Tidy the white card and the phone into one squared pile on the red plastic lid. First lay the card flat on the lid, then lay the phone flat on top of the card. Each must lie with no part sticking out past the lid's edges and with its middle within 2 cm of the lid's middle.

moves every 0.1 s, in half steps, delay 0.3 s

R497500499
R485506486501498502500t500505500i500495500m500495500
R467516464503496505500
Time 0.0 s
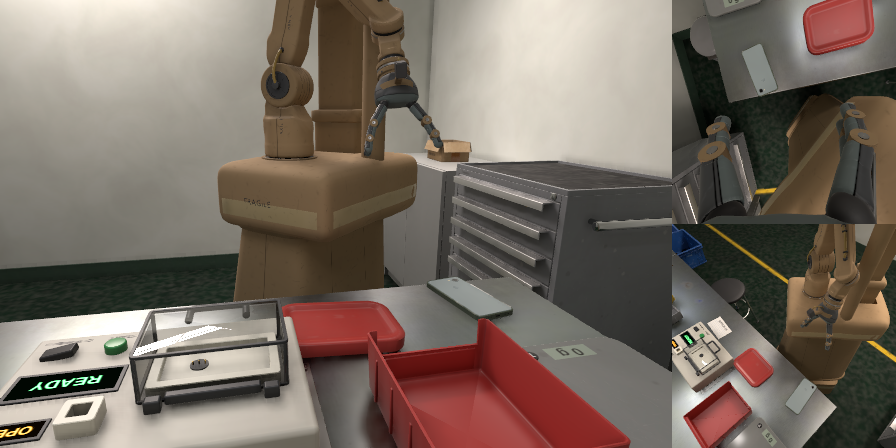C515 R531516441511592461401509494106t500437622i510562623m490562623e484432479

R449526442505492509500
R434534425508490509500t500502500i500501500m500501500
R424538415507488508500t500508502i500494501m500494501
R418538414506488506500t500501500i500498500m500498500
R413538417505488504500t500506501i500494501m500494501
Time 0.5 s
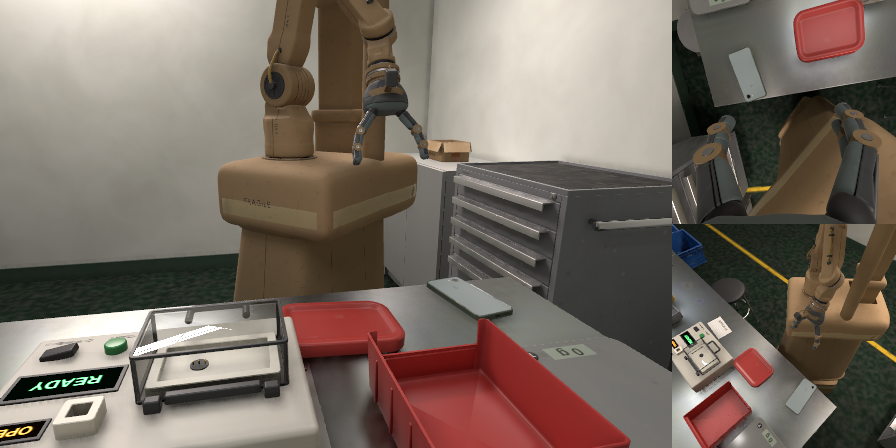C515 R521521430508594466401504489102t500442622i510558623m490558623e485433474

R410538419501488502500t500516502i500487502m500487502
R406538421500488500500t500503500i500498500m500498500
R401538424500488500500t500495499i500504499m500504499
R397538429497490499500t500489497i500508498m500508498
R396540434495490499500
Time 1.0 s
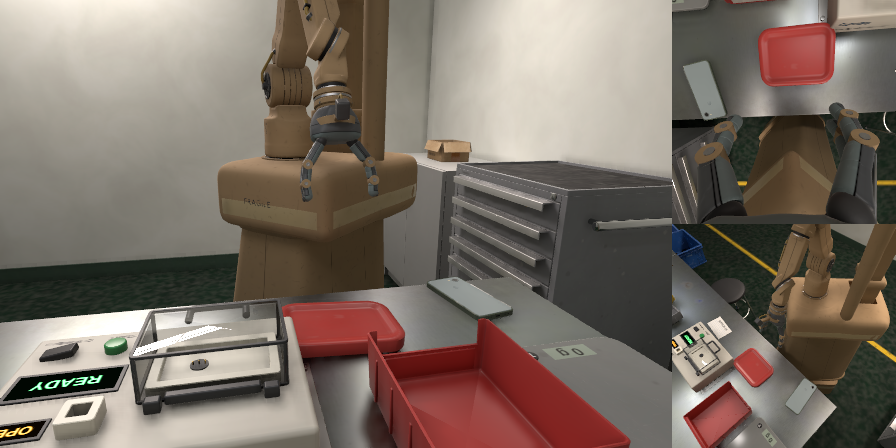C515 R495534405511596473403504476081t500453625i510548625m490548625e482438456

R394540440493490500500t500497499
R393540445491490501500
R390538449489490502500
R387538455489490502500
R385538464488492503500
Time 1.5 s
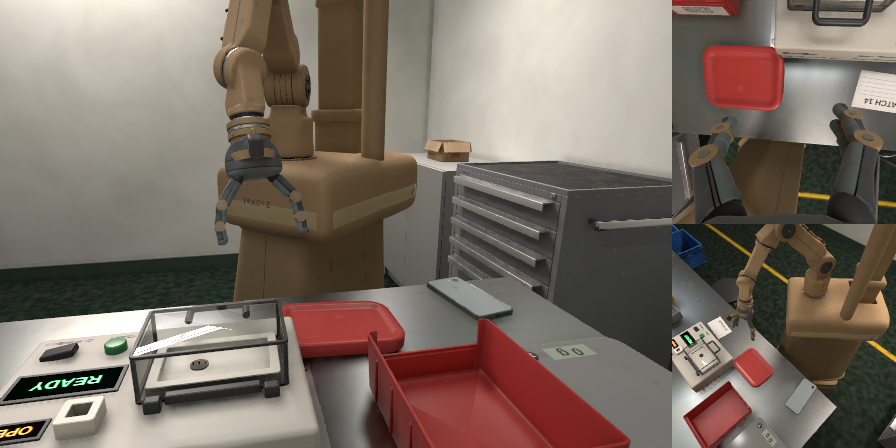C515 R470544389515594471406505467098t500443622i510555623m490555623e467450441

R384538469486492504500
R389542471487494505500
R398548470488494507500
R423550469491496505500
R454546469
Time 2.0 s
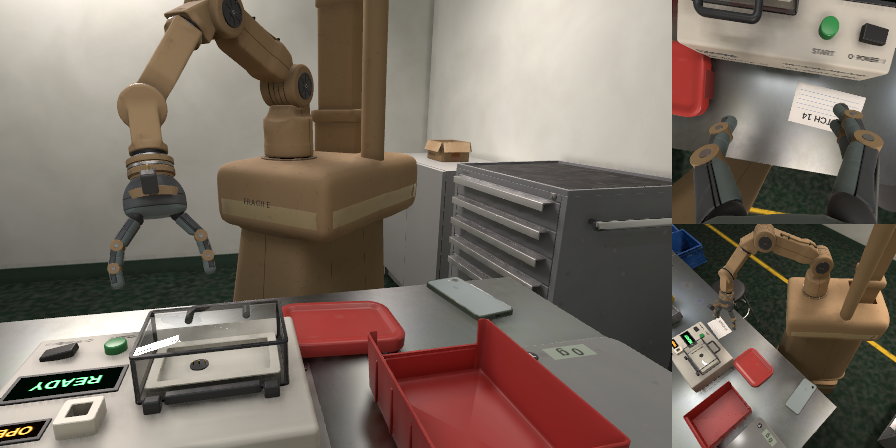C515 R436556378517591462409499458098t500443622i510556623m490556623e449468435

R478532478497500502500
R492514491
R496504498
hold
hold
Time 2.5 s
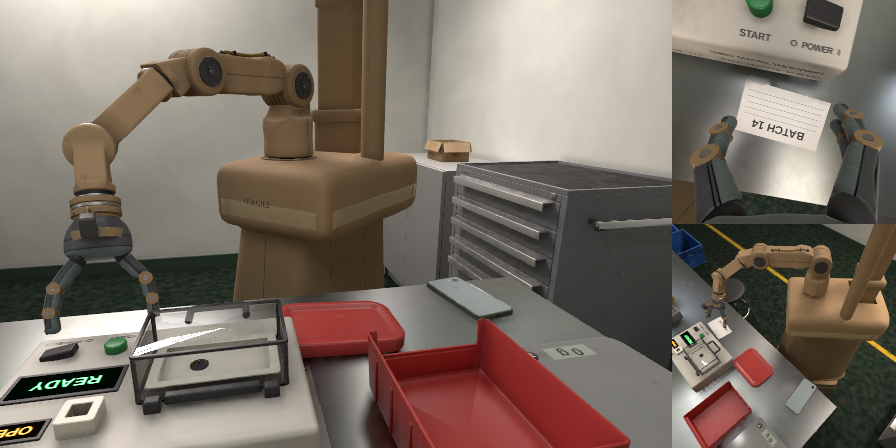C515 R427564372516590460410497457098t500443622i510556623m490556623e443487434

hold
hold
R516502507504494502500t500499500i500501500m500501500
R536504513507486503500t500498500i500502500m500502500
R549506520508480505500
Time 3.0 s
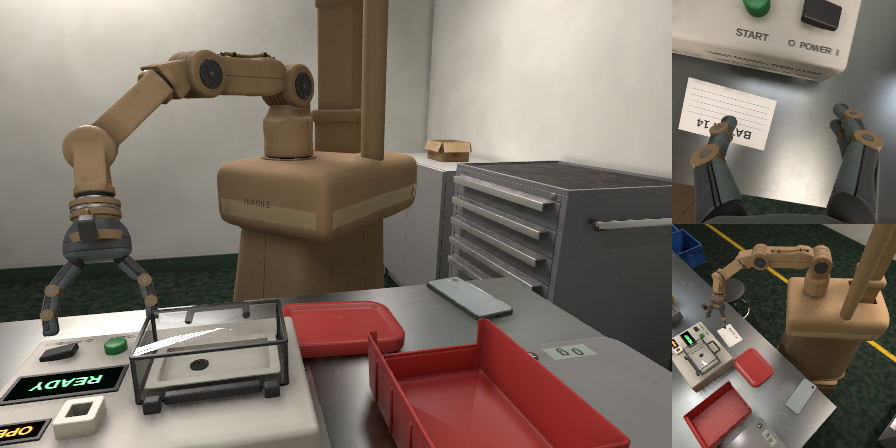C515 R427565372516590459410496457098t500443622i510556623m490556623e443487434

R553508522510478506500
R546508519509480504500
R536506513508484502500
R520502509
R505500504
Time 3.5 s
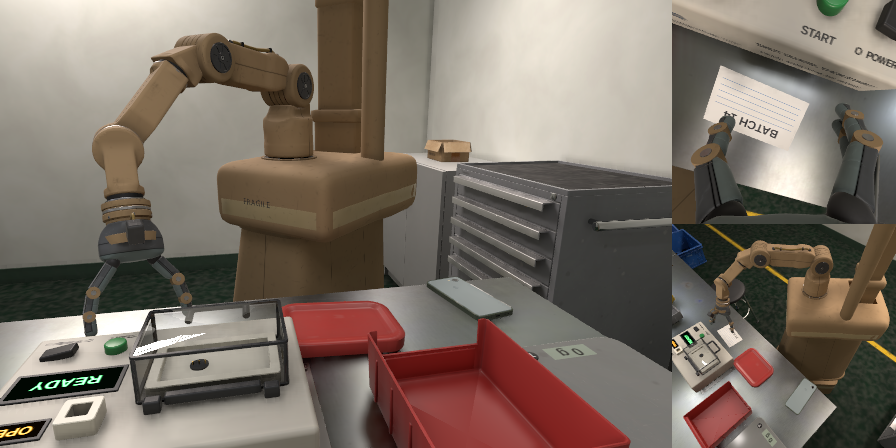C515 R440567377518593469419496442102t500441622i510558623m490558623e449480432

hold
hold
hold
R505500501500506500500t500501500i500499500m500499500
R514500503500512500500
R515500505500514500500
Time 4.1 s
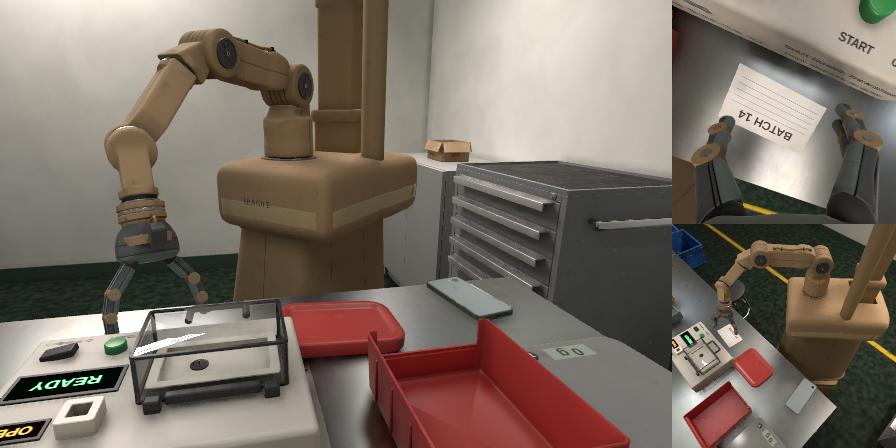C515 R443567378518594472421497439102t500441622i510558623m490558623e450480431

R512498504500512500500
hold
hold
hold
hold
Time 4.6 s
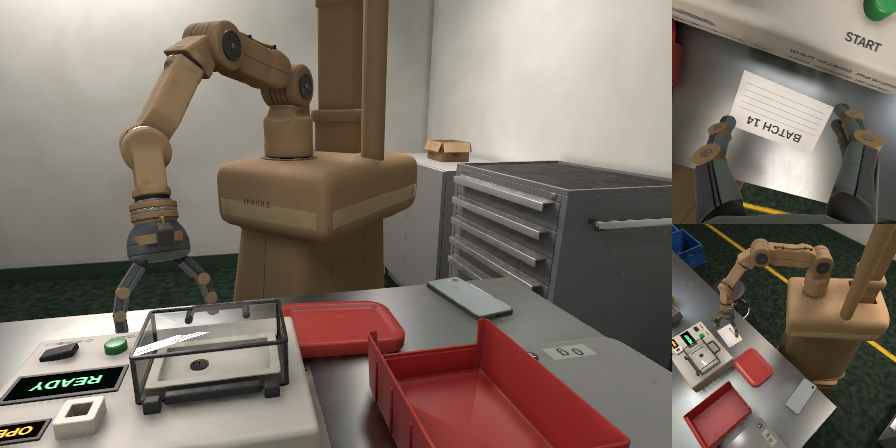C515 R446567379515594470415497447100t500442622i510557623m490557623e452476431

hold
R501520502499496498500t500499500i500501500m500501500
R501538502499492498500
R499536503500494500500
R499528503
R498516501498498501500
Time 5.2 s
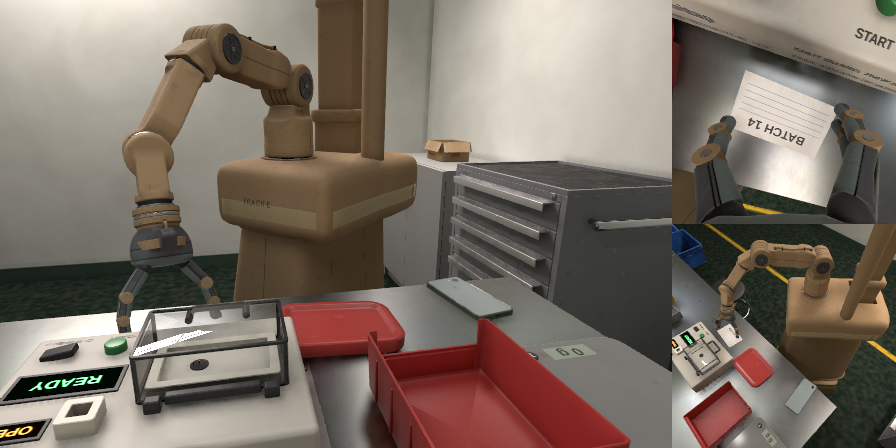C515 R446572379517594471417497444102t500441622i510557623m490557623e452480430

R498506501500498500500t500501500
hold
Rm500499500
R498506501
Rt500502501
